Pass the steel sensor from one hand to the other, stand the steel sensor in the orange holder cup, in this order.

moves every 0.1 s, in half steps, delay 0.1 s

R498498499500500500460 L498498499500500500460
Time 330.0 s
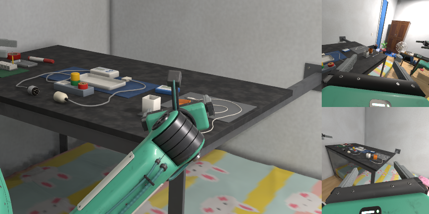C518 R511587516503508600596473500110e442641437 L394584632600506503503504400110e247589644

R499498504500500500460 L502500505498502499460
R500498513499498502460 L508504514497506497460
R500500523498496506460 L519510530494512493460
R501502532497494507461 L530514550491516490462
R502502541496494509500 L538516563488520487500
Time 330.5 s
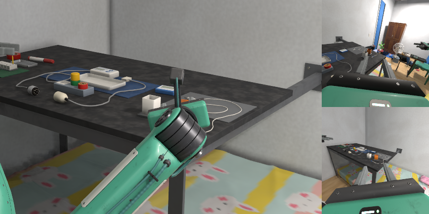C518 R511587520500509600597475502037e444640437 L397585637600503497497500400033e249588646

R501502549496494509500 L544520572487524484500e552466539
R502502558496492511500 L549522568489524489500e568476540
R501502565495490513500 L558524551492520499500e579482540
R503502567494490515500 L568520530496512509500e580472538
R502504569494490515500 L580520509503506520500
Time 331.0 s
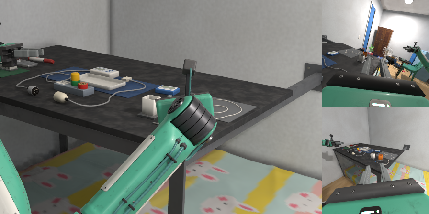C518 R512588535491513599599486511030e453636439 L411592654597495477477491403026e264581655

R504502570496490516500 L588518492506500530500
R503502572496488516500 L591518485508498535500
R502502569494488515500 L591518481510496536500
R501502571494490515500 L591520479509496538500
R502502569494490515500 L589520480509496538500
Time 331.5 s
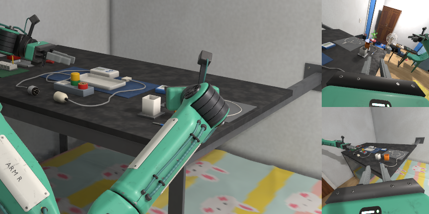C518 R513590555479516596598502521030e466629446 L436597651594524477479491403026e291561664

R502502569494490515500 L590518482512496537500
R503502572495490513500e538490563 L591518481511496538500
R502502574497490514500 L591518481509496538500
R500502568496490516500 L585516483511496534500e669398390
R498500561495492513500 L577514484510496531500e656426381
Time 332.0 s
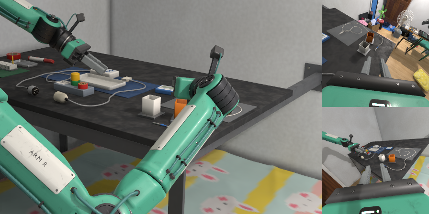C518 R515591575467517593594517531030e477625460 L462604646580557483484493401026e333526652

R499500559496492511500 L573510482508496531500e633468396
R500500564495490513500 L578514480509496533500e616512419
R499502570494490515500 L586522481510496536500e612546429
R501502566495490513500 L586528481510496531500e607570437
R501502560496492511500 L581530479507498526500e598592445
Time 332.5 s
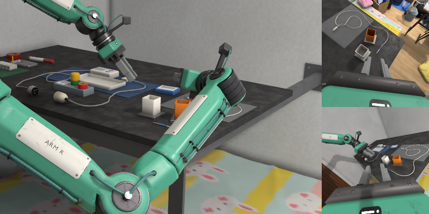C518 R515592592456516588587530538030e483623478 L485609642559580492489498401026e368521627

R499498549496494509500 L566532482506498519500e579604461
R497498542497494507500 L551534485504498512500e557602472
R497498531498496506500 L531528492500498504500e536580484
R497500520499498504500 L515520495e521554491
R496498509 L503508497e512532496
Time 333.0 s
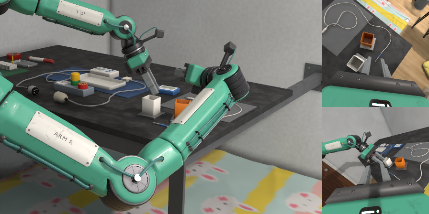C518 R516593604450515585583538542030e485620492 L500617639548588495490500400026e385543617

Le506520500
R498496499500500500500
L496500500
L496502500
L496508499
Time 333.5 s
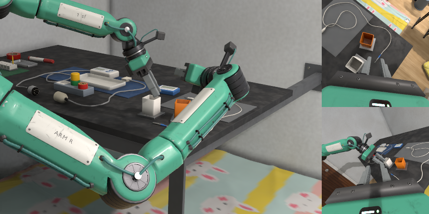C518 R516593605449515585582539542030e485620494 L500618639548588495490500400026e386545617

L497520497
L496538492e509542505
L496550492e503552510
L496558492e505562510
L496554492e505562508
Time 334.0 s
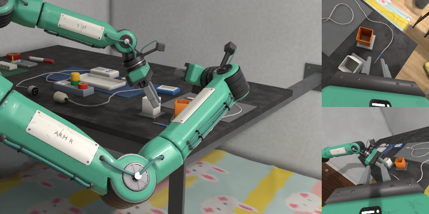C518 R516593605450515585582539542030e485620494 L500628637548588495490500400026e386551619

L496546492e502558505
L496538494e504552501
Re502498507 L495526496e504538495
L496518499e506532496
L496510499e504524495
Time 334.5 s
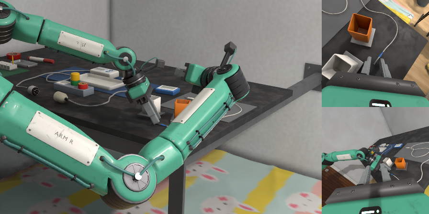C518 R516593605450515585582539542030e486620494 L501639636548588495490500400026e386562621

Re500500506 L494506498e504522495
L496502499e507518494
Le503514493
hold
hold
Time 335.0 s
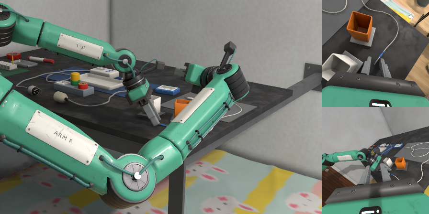C518 R516593605450515585582539542030e485620494 L501640636548587495491500400026e386564621

L496502499500500500474
hold
L495502496
hold
hold
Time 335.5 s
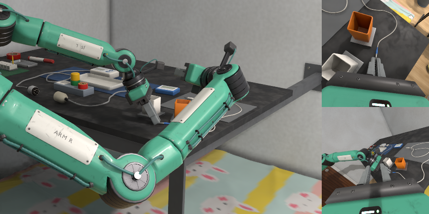C518 R516593605450515585582539542030e485619494 L501640636549587496491500400004e386564621

R498498506497500503500 L495492496
R498498512495498507500e502494511 L495480496e500506500
R498498523492496510500e505488532 L497460501501500496500e491496512
R498500533486496514500 L496444505505502491500e485484524
R497500542483496517500e508474552 L498434506510504485500e477466528
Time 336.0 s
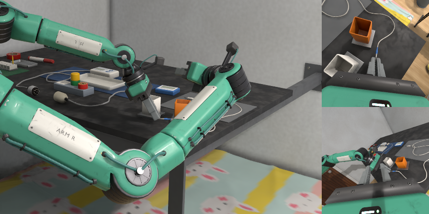C518 R516593608447516583579546541030e486618497 L501635636550587496491501400004e384563623

R498500544482496519500 L501434509512504479500
R498498546483496522500 L502434511515504471500
R496506550481494523500 L502440511516506468500
R494504549482496519500 L502438511516506468500
R491502548485496516500 L502436511518506468500
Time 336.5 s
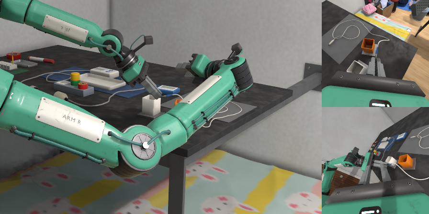C518 R517595621440519578566567535030e488611511 L502618639569572505488517402004e376549631

R484504543489498513500 L502436511519506467500
R479502539493498508500 L503440510516506468500
R480504531497500503500 L502448505514506475500e520434441
R480504525 L500456504512504479500e515460459
R482504519 L498464506511502481500e499492497
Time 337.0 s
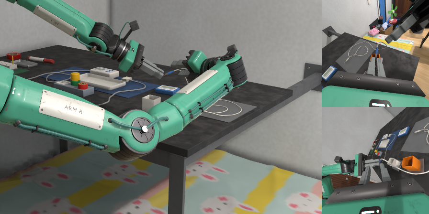C518 R513596632437519575559574531030e486606523 L504603642586551509489535407004e376529624

R483502517498500499500 L498468512511500483500e488504515
R485500511 L496476509506500489500e493508514
R492498505500500500500 L497488501502500494500e499510508
Le502512507
hold
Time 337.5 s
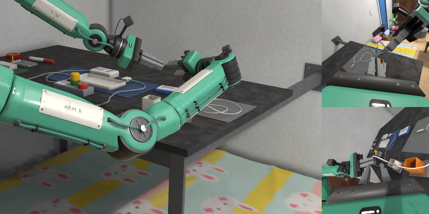C518 R510597635437520575559575530030e485607525 L504598644591541511493541409004e374526623

hold
hold
hold
R494496498 L494496498
R493494497 L493496497
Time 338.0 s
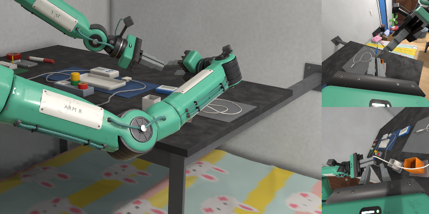C518 R510597635437520575559575530030e485606525 L504598644590541511493541409004e374526624

hold
hold
hold
R497498501
R495496509
R492494516
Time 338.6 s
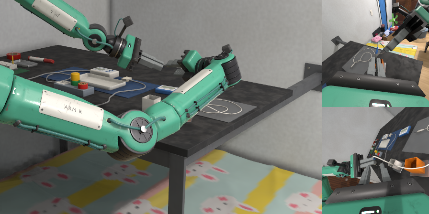C518 R510597635437520575559575530030e485607525 L503598644590541511493541409004e374526623

R489490528
R489488534
R488490532
R492494521
R494494511
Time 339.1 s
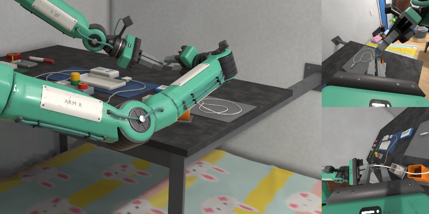C518 R508595643437520575559574531030e483603531 L503598644590541511493541409004e374526623

hold
hold
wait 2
R496498499500500500470
hold
hold
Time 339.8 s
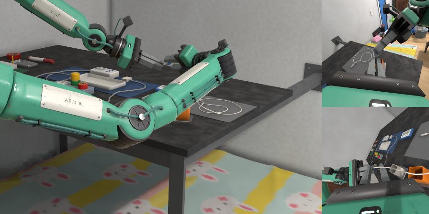C518 R508595644437520575559575530015e483602532 L503598644590541511493541409004e374526623

hold
R496496499
hold
hold
hold
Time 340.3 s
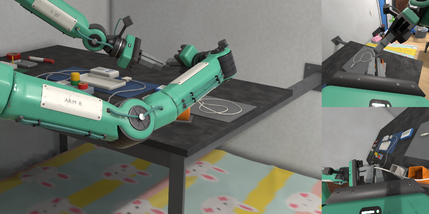C518 R508595644437520575559575530005e483602532 L503598644591541511493541409004e374526623

L496498499500500500536
hold
hold
hold
hold
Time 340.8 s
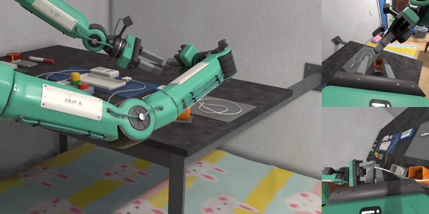C518 R508595644437520575559575530005e483602532 L503598644590541511493541409040e374526623

L492494499
L484490498
R496498499499500497500 L467484498e478484513
R499500497496502494500 L448480496e464474523
R501502496492504488500 L432478500e451468529
R505506493488506481500 L423478505e442470536
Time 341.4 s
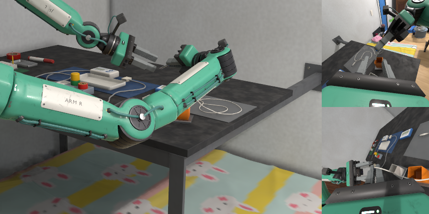C518 R508595644438522575561574529005e483602532 L497595643591541511493541409040e369520625

R505510493486506475500 L422482509e438476539
R507510492483506472500 L423488512e438482539
R509512493481508471500 L436492512e448492536
R507514492479508471500 L457494507e463500529
R507516492479508471500 L475496504e480506520
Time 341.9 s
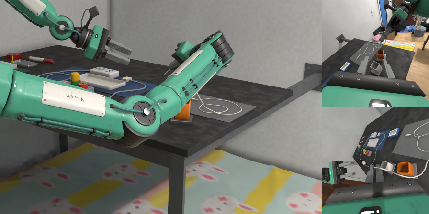C518 R511598642450545574577561515005e487599527 L477591646591541511493541409040e353512633

R507514492481508471500 Le494508511
R509514493481508471500
R507516494481508471500
R506516496481508471500
R507516494480508469500
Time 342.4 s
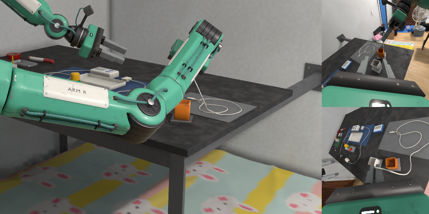C518 R513603640471569566592540499005e490595524 L475591646591541511493541409040e350511635

R505518493479506471500e497492514
R504520495481506471500e480522531
R506518496483508472500e470536540
R506518496482508474500e471528536
R504512495486506480500e479518528
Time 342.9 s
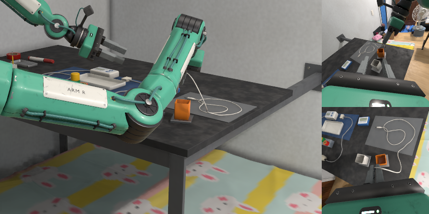C518 R516609639496584554599512488005e487597528 L475591646591541511493541409040e350511635

R501510496490504486500e486510520
Re490506515
R498500499497500497500
hold
hold
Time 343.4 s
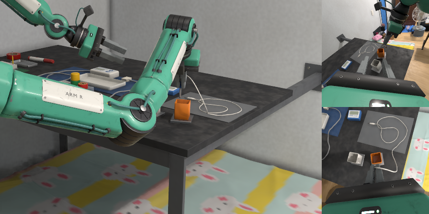C518 R517611638507588547599500485005e484600532 L475591646591541511493541409040e350511635

hold
R499500508
R502504518
R505510532
R509516540
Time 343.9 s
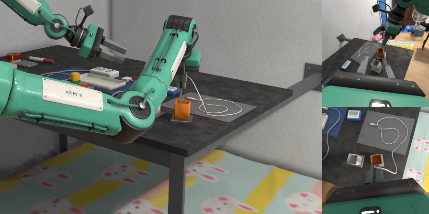C518 R518612641507588546599500485005e483599534 L475591646591541511493541409040e350511635

R506524536
R504530525
R501536513
R500540504
R498536499
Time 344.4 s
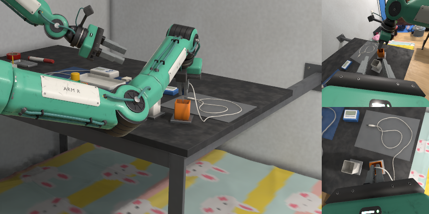C518 R520621649507588546599500485005e480598541 L475591647591541511493541409040e350511635

R496532499
R496526499e498506499
R496520499
R499512497
R499508497
